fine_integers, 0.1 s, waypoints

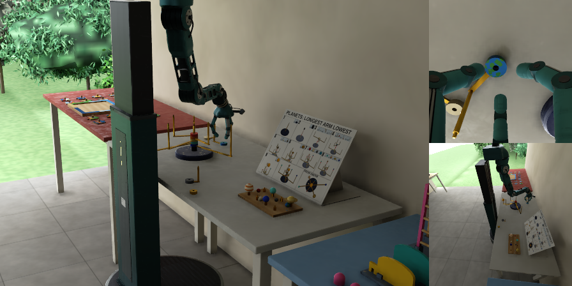R 450 255 55, 0 0 -100, -92 -39 0, 47, tips 0 -32 152, 28 16 152, -28 16 152. Base. Camera -878 -1993 769, 47 84 -28, 87 -49 0
44951,25485,5527,26168,-17377,17,4725,0,-3205,15246,2767,1598,15240,-2752,1589,15204,0,0,0

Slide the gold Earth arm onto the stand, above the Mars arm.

44939,25473,5439,26162,-17372,12,4675,0,-3198,15224,2614,1507,15133,-2678,1544,15146,85,-2,2
